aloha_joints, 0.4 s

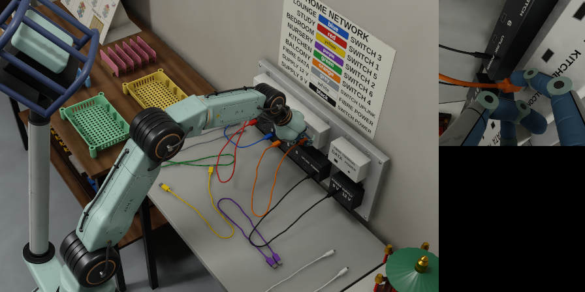R joints -2 18 76 -9 41 10, 667 3 230, 54 -7 -84, 84 -2 55, 20, tips 0 29 103, 13 -1 143, -12 0 143. Torso joints 114. Base. Camera -269 -919 1465, 40 59 -70, 83 -56 1
[-0.042, 0.317, 1.332, -0.152, 0.710, 0.167, 0.14, 0.000, 0.029, 0.103, 0.013, -0.001, 0.143, -0.012, 0.000, 0.143, 0.114, 0.000, 0.000, 0.000]

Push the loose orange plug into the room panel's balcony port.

[-0.042, 0.323, 1.341, -0.166, 0.652, 0.181, 0.03, 0.000, 0.028, 0.103, -0.010, -0.003, 0.130, 0.009, -0.001, 0.131, 0.114, 0.000, 0.000, 0.000]
